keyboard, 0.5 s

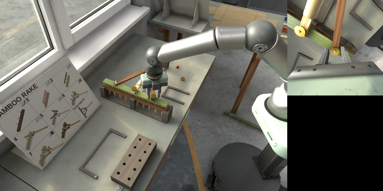R 45 747 721, 0 100 0, 98 0 17, 35. Camera 878, 0 72 69, 100 0 0

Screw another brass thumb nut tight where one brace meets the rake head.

> d1 q60
